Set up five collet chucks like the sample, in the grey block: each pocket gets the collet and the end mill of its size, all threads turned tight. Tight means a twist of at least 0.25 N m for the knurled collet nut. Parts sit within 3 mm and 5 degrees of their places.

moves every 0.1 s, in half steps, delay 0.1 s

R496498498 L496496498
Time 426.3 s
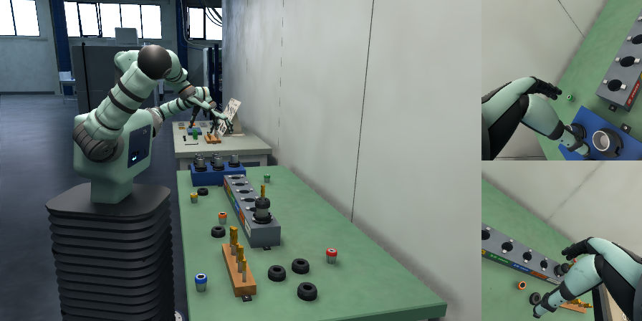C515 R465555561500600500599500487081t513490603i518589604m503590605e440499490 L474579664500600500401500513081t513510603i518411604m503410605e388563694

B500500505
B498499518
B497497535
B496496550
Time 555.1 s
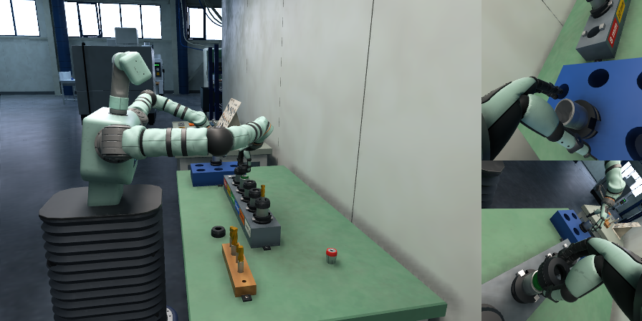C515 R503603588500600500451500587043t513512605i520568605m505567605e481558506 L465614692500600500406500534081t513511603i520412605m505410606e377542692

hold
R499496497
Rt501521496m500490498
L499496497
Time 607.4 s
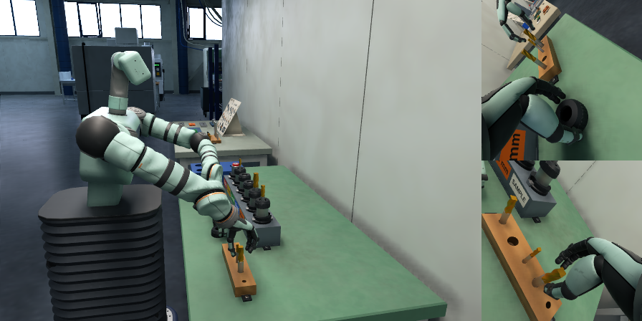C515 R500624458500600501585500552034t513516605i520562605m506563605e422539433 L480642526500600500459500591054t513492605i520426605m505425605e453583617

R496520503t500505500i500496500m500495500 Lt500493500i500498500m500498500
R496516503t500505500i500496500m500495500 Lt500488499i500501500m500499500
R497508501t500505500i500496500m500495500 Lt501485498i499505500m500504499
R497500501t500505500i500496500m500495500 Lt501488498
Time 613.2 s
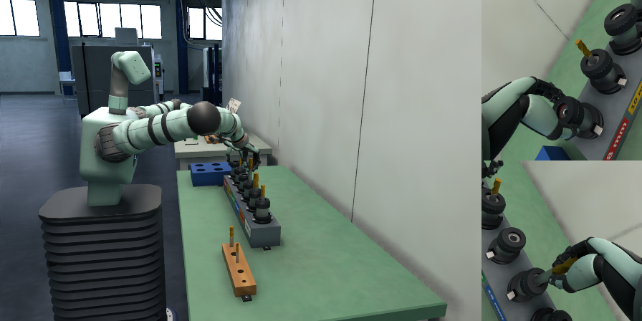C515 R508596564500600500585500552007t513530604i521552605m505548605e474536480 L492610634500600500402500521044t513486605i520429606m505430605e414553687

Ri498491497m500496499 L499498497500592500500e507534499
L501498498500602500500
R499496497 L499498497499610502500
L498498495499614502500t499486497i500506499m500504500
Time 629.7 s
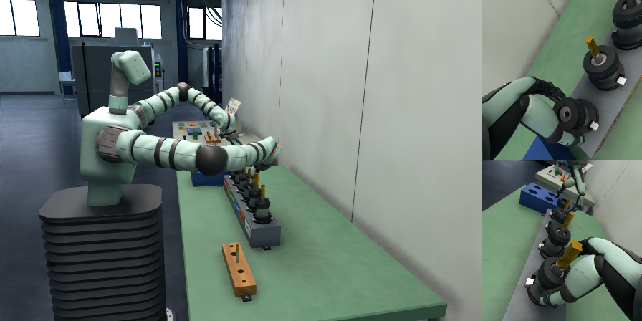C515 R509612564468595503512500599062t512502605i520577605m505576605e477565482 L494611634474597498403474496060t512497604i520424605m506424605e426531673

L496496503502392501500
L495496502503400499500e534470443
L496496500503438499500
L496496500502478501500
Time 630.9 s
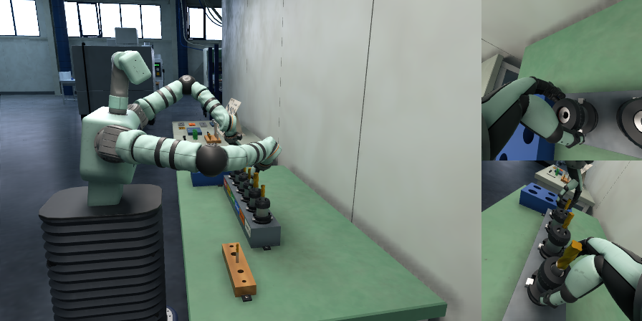C515 R509612564468595504512500599062t512502605i520577605m505576605e477565482 L494611634485597479444474421060t512497604i520424605m506424605e433523661

R496496500500502500500t500504500i500495500m500495500 L496498500500502500500t500494500i500505500m500506500
R495496502500504500500t500509500i500489500m500489500 L496498500500504500500t500489500i500510500m500511500
R496498500500506500500t500510500i500489500m500489500 L496498498500506500500t500494500i500502500m500502500
R498498499500506500500t500508500i500495500m500495500 L498496499500510500500t501482498i500507499m499507498
R498496499500506500500t500498500i500499500m500499500 L498496499500534500500t502468492i499514498m499514496
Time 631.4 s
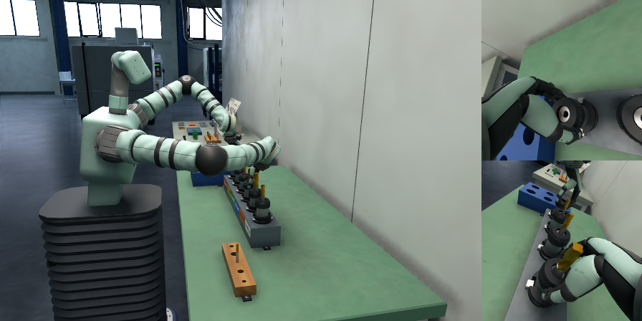C515 R508612565468595504515500599047t512509605i520568606m505568606e477565481 L493611634485597479442474423049t513491605i520430606m506430606e433523661

Rt501502500i499498500m500497499 L501498498500562500500t503460487i499520497m499520495
R498498499500504500500t501507499i499495499m500495498 L501498498500586500500m500518495
R498498499500510500500t501510499i499494499m500494498 L501498498498604499500t503459485i498522496m500522494
R499498497500530500500e494482477 L500498496498610499500t503462487i498520496m500520495
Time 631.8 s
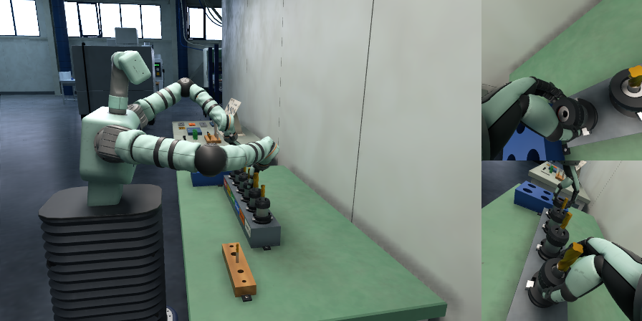C515 R508612565468595506518500598046t512510605i520568605m505568605e477565480 L493611634477597488415474455044t513489605i520432605m505432605e430527668

R497498496500552500500t501510499i500493500m500493499 L500496496500610500500t502467490i498516497m500516496
R498498495498570499500 L497496496499610502500t500473493i499512498m500512497
R496498494498582499500 L497498496499608502500t499480496i499509499m500509498
R494498495501584498500t500511499i499494499 L497498496497602501500t498487498i500506499m501506499e507540508
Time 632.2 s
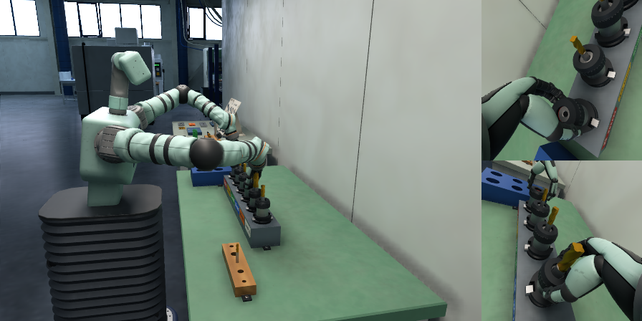C515 R509612564472595516552501585044t513510605i521566606m505567605e475558474 L493611634476597510409474533045t514489605i520432605m505432605e425536676

R491498496501582498500 L497498496498600499500t498488499i500505500m501505500
R493498496500584500500 L497498496500602500500t498487498m500506499
R495498497500590500500 L495496497502608501500t499479496i499509499m500509498
R494498499501594498500t503510499 L493496496500612500500t500470493i498515498m499514497
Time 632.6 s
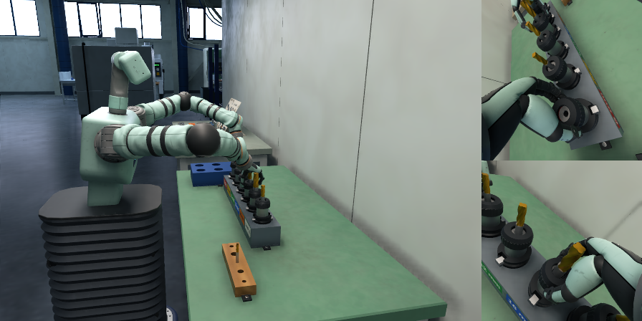C515 R508612564487595529593501537044t511510604i521567605m505567605e474549473 L493611634489597523459474587046t513490605i520431605m506431605e427544677

R494496499501594498500 L495498497499612502500t501462488i498520497m499519495e540526468
R494496499499568497500 L495498497502612501500t502461487m500519495
R496496498497530496500 L494496499502612501500
R496496498498508499500t506510500 L494496499502612501500t502465489i498518497m500517496
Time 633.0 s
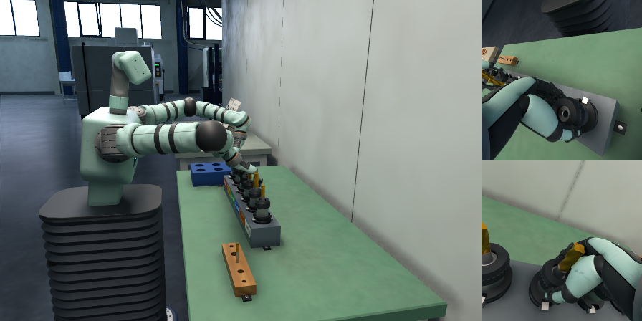C515 R508612564508594532597501475044t509510604i521566605m505567605e478549484 L493611634511597523539475589044t513489605i520432605m505432605e434550672

L494496499503612499500t502469492i498515498m500514497
Rt507511500 L495496502501612498500t501475494i498512498m500511497e526504470
L496498503501612498500t500480497i499509499m500509499
L496496503503612499500t500484497i499507499m500507499
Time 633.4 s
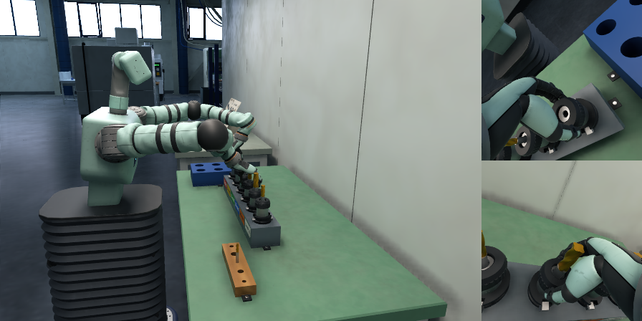C515 R508612564509595531596500473044t510510604i521566605m505567605e478548485 L493611634524597507592475529045t512489605i520432605m506432605e440553666

L496496503503612499500t500486498i499506499m500506499
Rt507511499 L499498502501612498500t500486498
L499498502501612498500t500479496i499509499m500509498
L501496503501612498500t501470493i499514498m500514497
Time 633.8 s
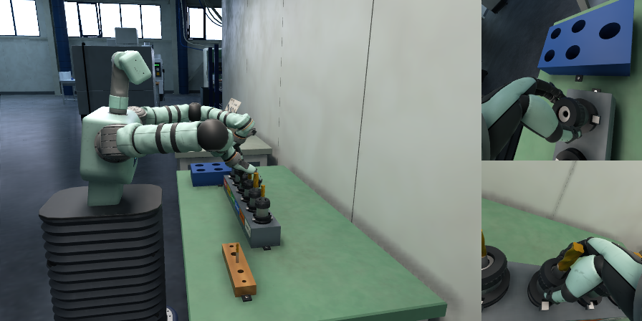C515 R508612564509595531596500473044t510510605i521566605m505567605e478548486 L493611634521597486583475450046t513490604i520431605m505432605e441556665

L502496501501612498500t502463489i499518497m500517496
L502496501499608497500t502463488m500518495
Rt508511499 L503496499498602499500t502464489i498519497e476586513
L500498500500582500500t502468491i498517497m500516496e479606497
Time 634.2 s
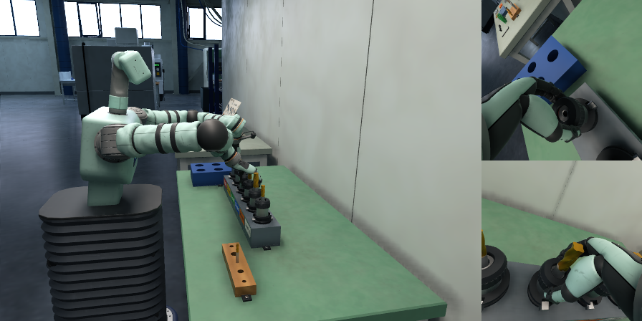C515 R508612564509595531596500473044t511510605i521567605m505567605e478548486 L493611634504597475516474405044t512489604i520432605m506432605e437566669

L499498502501542498500t502472493i498515498m500514497
Lt501476495i499512499m500512498
L498496499498500499500t501481497i499509500m500509499
Lt501484498i499507500m500507499
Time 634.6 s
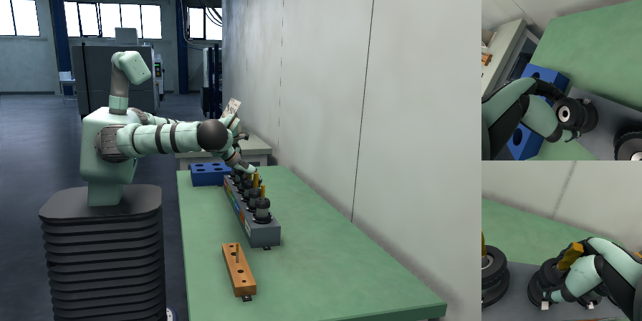C515 R508612564509595531596500473044t512510605i521567605m505567605e478548485 L493612634495597476479475405045t512489605i520432605m506432605e434579669

Rt504506500i499496500m500496500 Lt501486498i499507499m500507499
R499496502500498500500t501501500i500499500m500499500 Lt501483498i499508499m500508499
R499496502500488500500t500499500i500501500m500501500 Lt502476495i499511498m500511497
R500498500500468500500t500499500i500502500m500501500 Lt503466491i498517497m500516496
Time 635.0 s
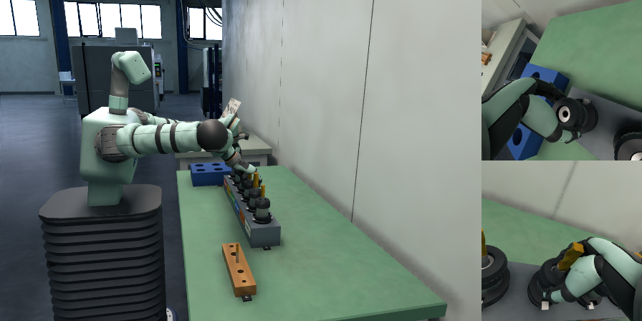C515 R508612564508595531597500474045t512509605i521567605m505567606e478548485 L493611634495597475480475405046t512490605i520432605m506432605e434579669

R501498498500446500500t500498500i500502500m500502500 Lt503465490m500517496
R501498498500428500500t500497500i500503500m500503500
R501496498502430501500t500495500i500506500m500506500 Lt503467491i498516498m499515497
R501496498503462499500t501497500 Lt503470493i499514498m499514497
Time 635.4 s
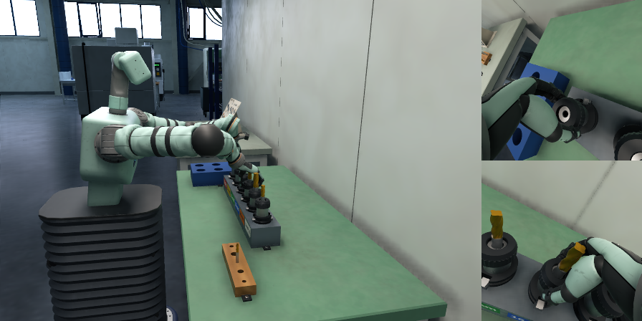C515 R508612564496595531599500512050t512507605i521570605m505570606e475551476 L493611634495597475480475405044t511489605i520432605m506432605e434579669

Ri499503500 Lt503474494i499513498m500512497
R497498501500498500500 L497498501t503478496i499511499m500510498
Lt503481497i499509499m500509498
R498496499 Lt502482497i499508499m500508498
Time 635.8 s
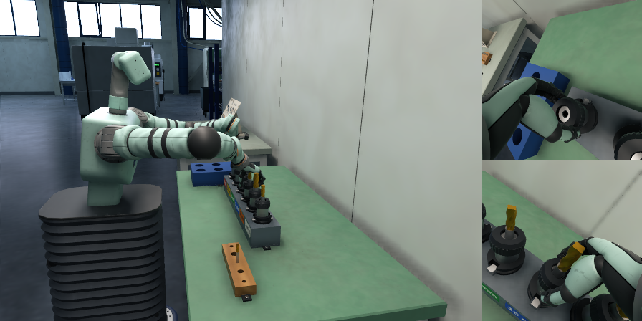C515 R508612564491595531596500529058t512504605i520574605m505575606e474551473 L493611634495597475480475405045t512490605i520432605m506432605e434579669

Rt500504500i500496500m500496500 Lt501489499i499505500m500505500
Rt500509500i500490500m500490500 L498496499500496500500t500498500i500501500m500501500
Rt500511500i500488500m500488500 L497496501500482500500t500501500i500499500m500499500
Rt500506500i500493500m500493500 L496498500497458501500t500501500i500499500m500499500
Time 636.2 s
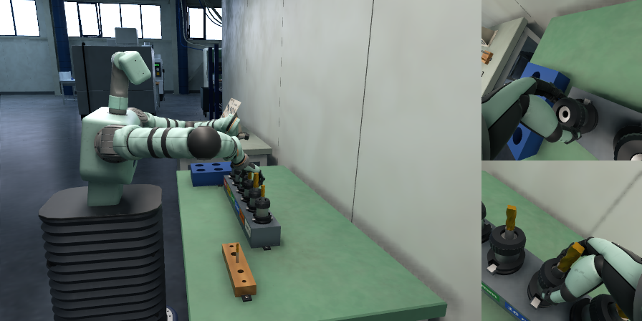C515 R508612564491595531596500529047t513509605i520568605m505569606e474551473 L493611635496597475483475405047t511491605i520431606m506431606e434579669

R498498499500508500500t501511498m500496498 L495496497497434501500t501501500i500498500m500498500
R496498500500524500500t502527494i499489498m500489496 L495496497500412500500t501501500i500497500m500498500
R496498500500538500500t504541486i498482495m499483493 L494496499500398500500t501507500i500493500m500493500
R496496500500544500500i498481496m499482494e513494533 L493494496500396500500t501506500i500493500m500493500
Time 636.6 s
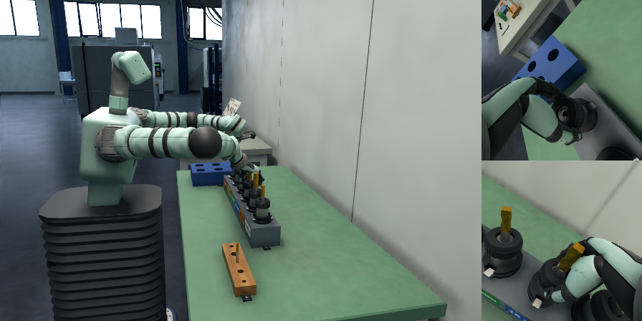C515 R508612564494595532599500517043t510511604i521567605m506567605e475551474 L493612634510597476536474410052t512493605i520428606m506428606e438566668

R497496501500544500500t508542485i497478495m499478493 L495494497500396500500t501504500i500497500m500496500
R497496501501544498500 L495496497500396500500m500500499
R497496501499538497500t512541485 L495496496500396500500t500499500m500501500
R498498499498522499500t514539486 L498496495500396500500
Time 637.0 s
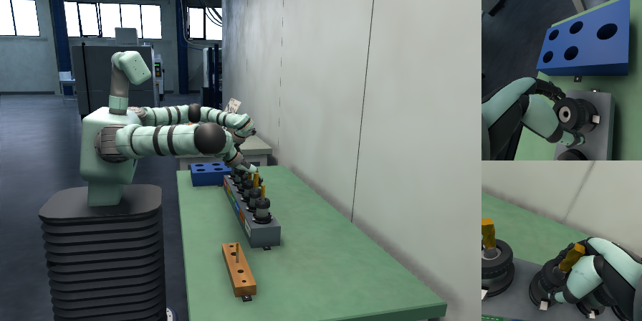C515 R508612565505595532599500485041t505513604i522565605m506567605e477550481 L492612634524597491590474465062t513498605i520424606m506424605e441556665

Rt516536488i496481495m498479493 L498496495500396500500
Rt517534490i496482496m498480494 L498496495500396500500
R498498499501502498500t517533490i496483496m498481494 L499496493498396499500
Rt516532491m499482495 L500498496498396499500
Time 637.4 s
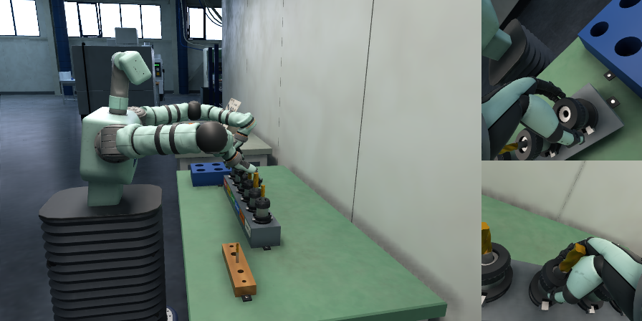C515 R508612565506595531598501480042t506512604i521566606m505567606e478550484 L493611634523597512587474541061t512497605i520424606m506424606e440553666

Rt516532491i497483496 L501498498498396499500
Rt516532491 L501498498500396500500
L501496498500396500500
Rt517533490 L503496499499396497500
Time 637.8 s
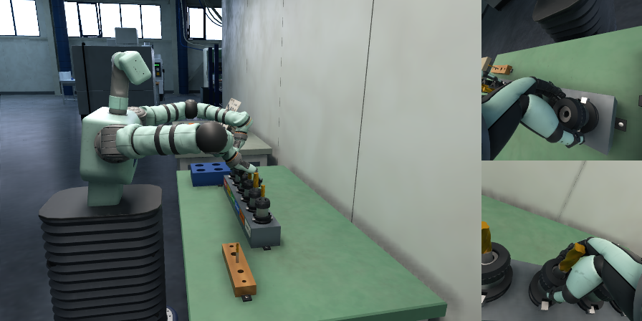C515 R508612565506595532598500480042t508512604i521566605m505567606e478550484 L493611634507596525530474592061t512497605i520424606m506424606e435552672

L502498501499396497500
L500498500498396499500e473472518
Rt516534489i497482496m499482494 L501496503498396499500
L501496503501396498500
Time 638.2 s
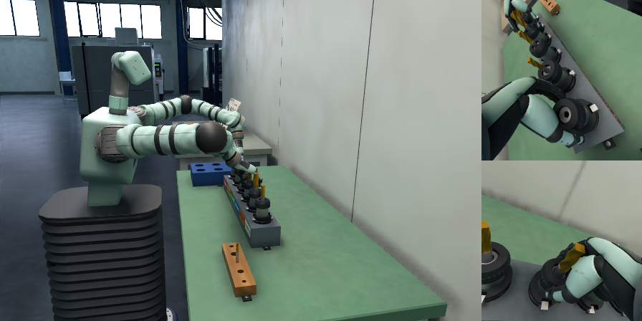C515 R508612564506595532598500480042t509512604i521566605m505567606e478550483 L493611634487597523454474585061t512497605i520424606m506424606e428547677

L499498502501396498500
Rt516535488i496481495 L499498502498396499500
L498496504498394499500
L498496504500394500500e515460474
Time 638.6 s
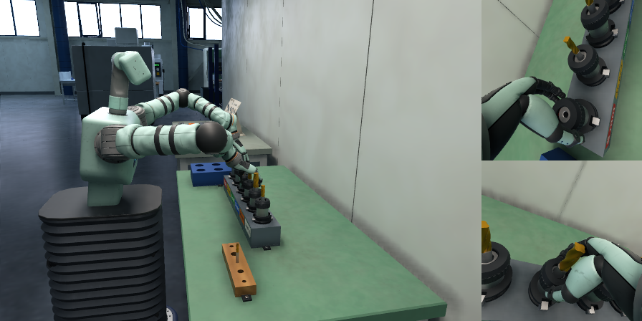C515 R508612564506595532598500480042t510512604i520566605m505567605e478550483 L493612634475597507407474526061t512497605i520424606m506424606e425539677

Rt517538487i497480495m499481494 L498496504500396500500
Rt517539486m499480494 L496496503500394500500
L496498503503410499500
R499496502 L498498504503452499500
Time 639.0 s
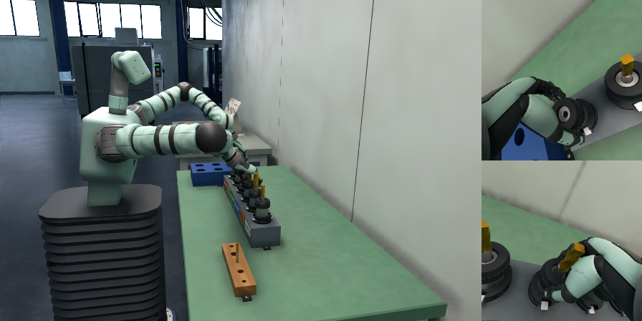C515 R508612564506595532598500480042t511511604i519566605m505567605e478550484 L493611634478597486416474452061t512497605i520424606m506424606e428531671

L497498501
hold
hold
Rt511524495i499488498m500488497 L497496501500502500500t500496500i500504500m500504500
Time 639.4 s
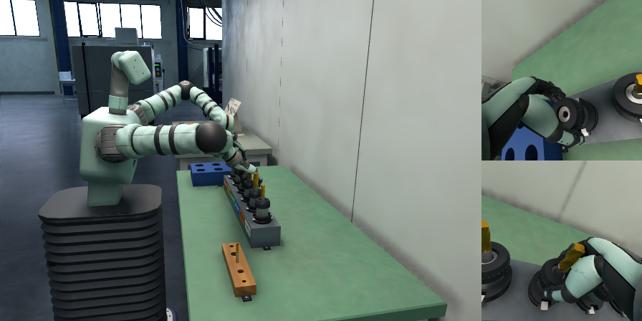C515 R508612564506595532598500480042t511511604i519566605m504566605e478550483 L493611634480597484423475441061t512497605i520424606m506424606e430529669

R499494502t502504500i500498500m500498500 L499496502500504500500t500491500i500509500m500510500
R499492502t500499500i500501500m500501500 L500498500500506500500t500496500i500503500m500505500
R499486502t501499500i499502500m500501500 L498498499500510500500t501490499i499504500m500505499
R497470501t501499500i499502500m500502500 L498498499500534500500t502476496i499510499m499509497
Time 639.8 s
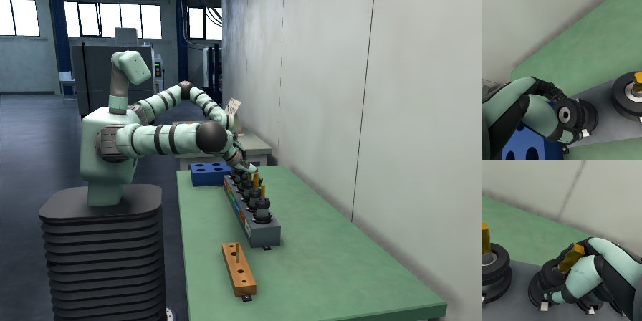C515 R508611565506595532598500479047t510509604i520567605m505568606e478550484 L494611634479597485421475444050t513493605i520430606m506431606e430530669

R496448498t501499500i500503500m500502500 L499498497500564500500t503462489i498518497m499517495
R497424496t501493500i500507500m500507500 L499498497500590500500t502460488i499518497m500517495
R498406490497498501500t501490500i501511500m500511500 L499498497500606500500t502458485i498522495m500521494e481534529
R495404469497494501500t501493500i501508500m501508500 L499500497500614500500t502460486i498521496
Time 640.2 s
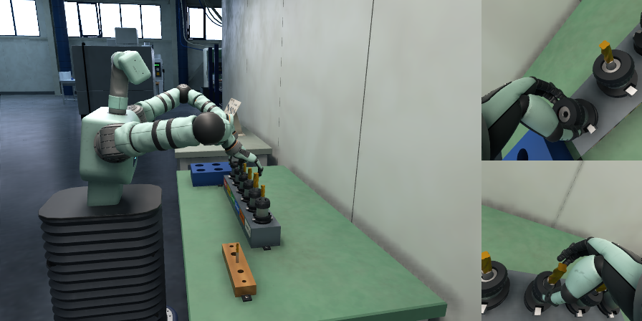C515 R508598564507595532598500479056t512505605i519573606m505573606e476543482 L493611634474597498404474493044t514489604i520432605m505432605e427534674

R494412444495490502500t501498500i501503500m501503500 L497500496498616499500t501464489i498518497m500518496
R490440420492486503500i500499500 L495500496498616499500t500471493i498514498m500514497
R489470401490484502500 L497500496498616499500t499478495i499511498m501511497
R488500392488482501500 L497500496498614499500t498484497i499508499m501508498
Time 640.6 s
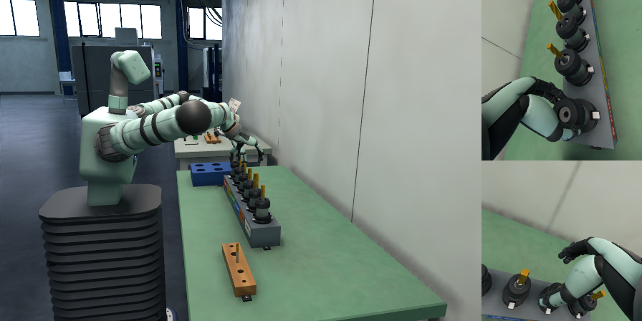C515 R506582550504596528599500487065t512501605i520578606m506578606e468534470 L493611634482596519433474570044t514489605i520432605m504432605e425542678

R488516392488482501500m500500499 L495500497498616499500t497488498i499506499m501506499e531536482
R488526394488482501500 L494500499500616500500t496489499i499505500m500505499
R489528396488482501500 L494500499500614500500t497486498i499507499m500508498
R487526395488482501500 L495500502499614502500t498478496i499511498m500511497
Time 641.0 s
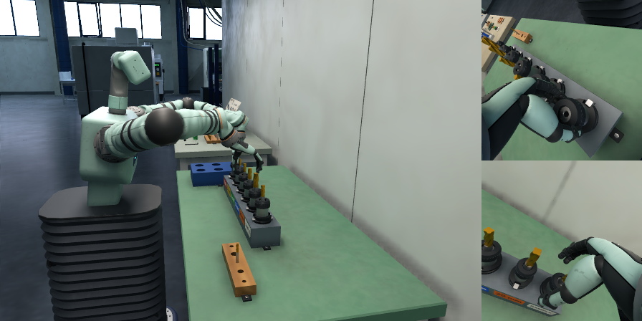C515 R504587526500598520600499501064t513501605i520577606m506578605e453536450 L493611634503596526511474596046t513490604i521432605m505432605e431550675

R487526395488482501500 L495500502499616502500t500468492i498516498m500516496e539514461
R487528395489482499500 L495500502500616500500t501466490i498517497m500517495
R489528396487482498500 L496500503500616500500t501465490m500517495
R489528396487482498500 L498500504500616500500t501467491
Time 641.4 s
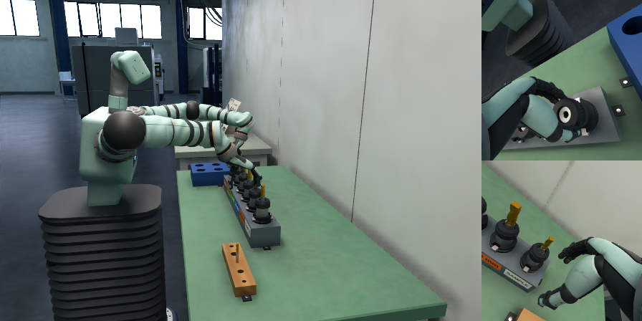C515 R501593502499599512599499515065t513501605i520577606m506578605e434537437 L492611634522597514581474553043t513489604i521433605m505433605e438553668

R488534398489482499500 L498500504502616501500t500470492i498514497m500515496
R487544404489482499500 L498500504502616501500t500475494i498512498m500512497
R488556412490484497500 L501500503502616501500t500479496i498510499m500510498
R491568429492488498500 L501500503502616501500t499483497i498508499m500509498e499516502
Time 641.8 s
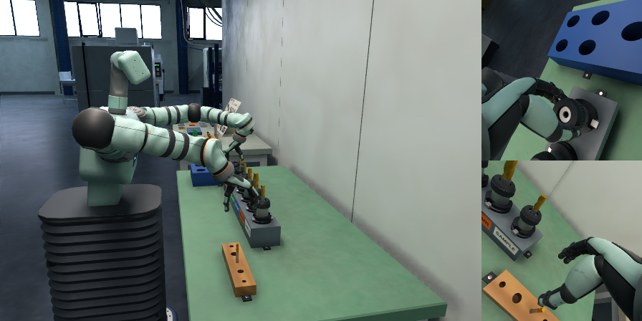C515 R499603480499600504596500529065t513501605i520577606m506578605e419535433 L493611634525596492592474471044t513489604i521433605m505432605e441556665

R492576447494490499500 L501500503500616500500t499485498i498508499m500508499e493516510
R494566471496494498500 L502502501499616502500m500509498
R495548488 L502500501502606501500t499482497i498509499m501510498
R497524496498500499500 L500500500502566501500t500476495i498513498m500514497
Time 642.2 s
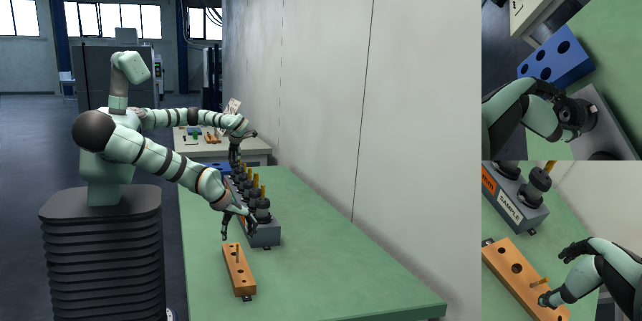C515 R498618470500600501594500535065t513501605i520577606m506578605e419536433 L493611635510597476537474411045t513489604i520432605m505432605e439561668

Lt501472493i498515498m500516496
L496500500500504500500t501471493i498516498
hold
Lt501472493i498514497
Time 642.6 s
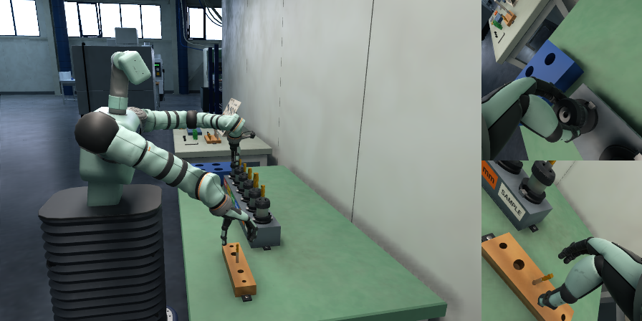C515 R498621469500600500594500534065t513501605i520577606m506578605e420537433 L493611635505597475519474405043t512489604i520433606m505432605e437565669

Lt501474494m500514496
R498496504 Lt501476495i498512498m501513497
R498494504 Lt501478496i498511499m501512497
Lt500479496m501511497
Li499510499m500511498
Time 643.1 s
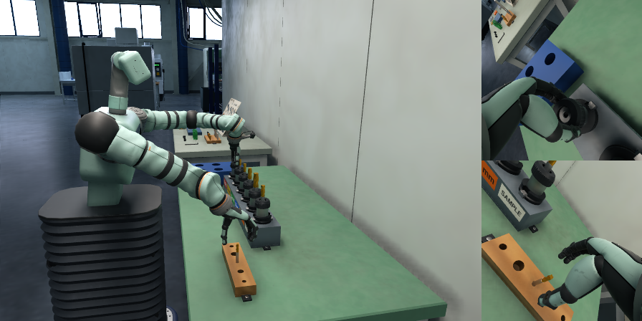C515 R498620470500600500594500535065t513501605i520577606m506578605e421537433 L493611635505597475519474405044t513489604i520432605m506432605e437565669

L498500499t500480497
hold
R499500502t500505500i500496500m500495500 Lt500490499i499505500m500506499
R499506502 Lt501500500i499500500m500501500
R497512501t500505500m500495500 L496496498t500501500i500499500m500499500
R497512501t500504500i500496500m500495500 L496494498t500501500i500498500m501499500
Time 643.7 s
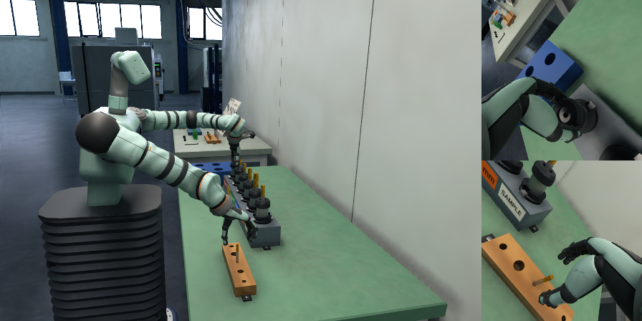C515 R498621470500600500594500535058t513504605i520574606m506575605e421537433 L493611635505597475519474405046t513490605i520432606m505431606e437565669

R497510501t500504500i500496500m500495500 L497492501500494500500t500502500i500498500m500498500
R498510499t500504500i500496500m500495500 L497492501500482500500t500503500i500498500m500498500
R498510499t500504500i500496500m500495500 L496492500500466500500t500508500i500493500m500492500
R497508501t500504500i500496500m500495500 L496492500500452500500t500508500
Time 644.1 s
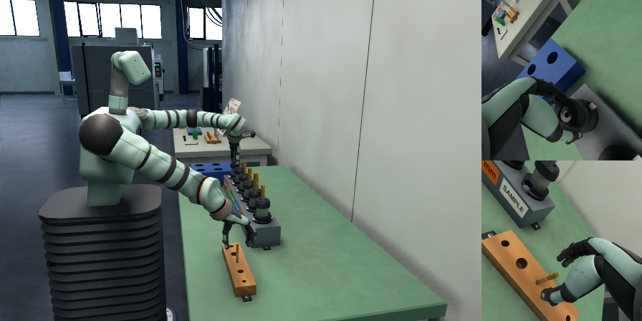C515 R498625470500600500594500535049t513508605i520570606m505569605e423538433 L493610635507597475525475407050t513492605i521429606m506429606e438563669

R497506501t500504500i500495500m500495500 L496490500500442500500i499495500m500495500
R497506501t500504500i500495500m500495500 L496490500500434500500t500502500
R497506501t500504500i500495500m500495500 L496488500500430500500
R497506501t500504500i500494500m500495500 L496488498500430500500
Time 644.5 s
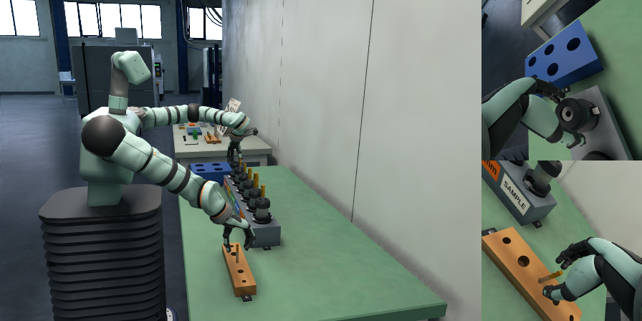C515 R498627470500600500594500534038t513513605i520565606m505563605e424539433 L493609634516597481562475426065t513499605i520422606m506422606e440555666

R497506501t500504500i500494500m500495500 L498488499500430500500
R498504504t500504500i500494500m500495500 L496490500500430500500
R498504504t500505500i500494500m500495500 L496490500500430500500
R497502501t500505500i500494500m500495500 L497490501498430499500
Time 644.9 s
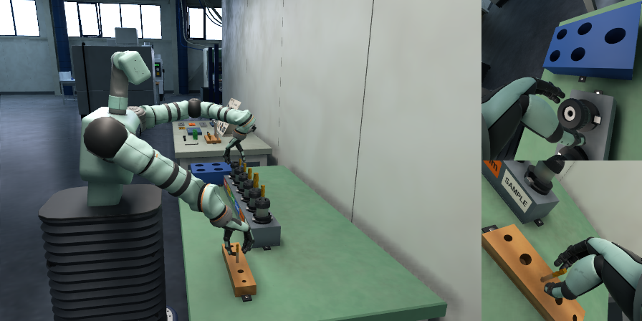C515 R498629470500600500594500534027t513517605i520558606m505557605e425540433 L493607634524597492592475469065t513499605i520422606m506422606e441550664

R497500501t500505500i500494500m500495500 L498488499498430499500
Rt500505500i500494500m500495500 L498490499500430500500
Rt500505500i500494500m500495500 L498490499500432500500
Rt500505500i500493500m500495500 L498490499500432500500
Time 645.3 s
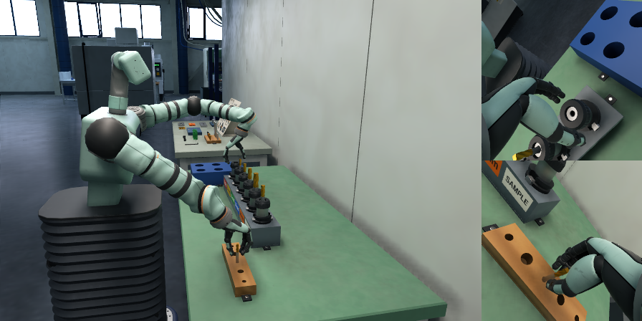C515 R498630470500600500594500534015t513523605i520550606m505550605e425540433 L493605634525597506594474522065t513499605i520422606m506422606e440547664

Rt500505500i500493499m500495500 L498490499500430500500
Rt500505500m500495500 L498490499498430499500
Rt500506500m500496500 L497490501498430499500
Rt500502499m500499499 L499490502500432500500
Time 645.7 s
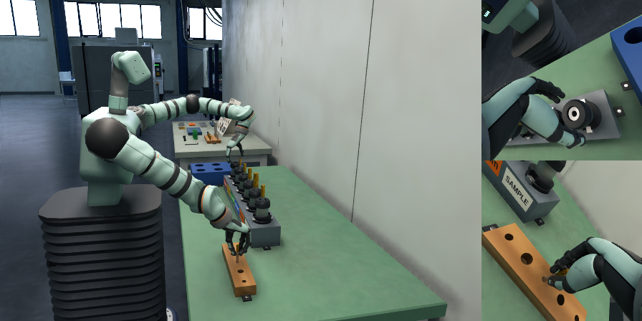C515 R498630470500600500594500534003t513528605i520543605m505545605e425540433 L493604634518597518569474567064t513499605i520422606m506422606e437546668

Rt500506498i499497499m500498498 L496488507498432499500
Rt500508497i499496499m499496498 L491486513498430499500e470480525
R497488501m499496498 L486484524496430500500
R497472501t500508498i499496499m499495498 L481482535494430499500
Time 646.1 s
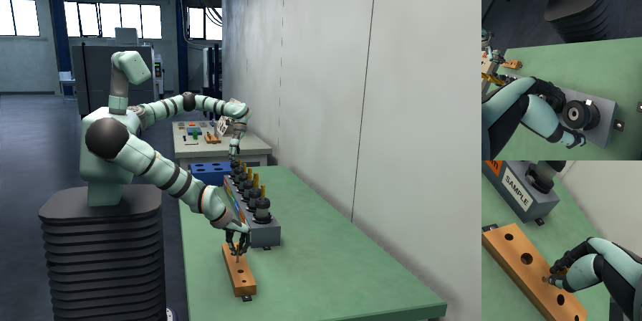C515 R498630470500600500594500535000t513530604i520542605m505544605e425540433 L492602635506597525524474594064t513499605i520422606m506422606e431542673

R497452512500498500500 L473478547491432500500
R495436529500494500500t500507498 L465476558489432499500
R497432556500488500500m500495498 L460474567490434497500
R495442591500482500500 L458472573491438496500
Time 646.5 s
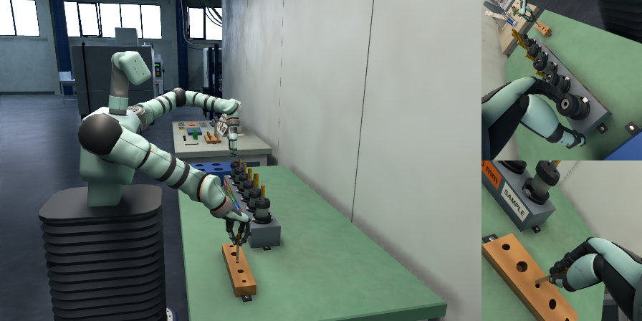C515 R498621472500600500593500536000t513532604i520541605m505544605e421538433 L487597645494598519472480594064t513499605i520422606m506422606e417539682

R495452614500478500500 L457472575489440495500e408484528
R496460623500476500500 L457474575490446493500
R495464624500476500500e572508522 L457472575493448492500
R496466623502476501500e580504533 L455472574493448492500
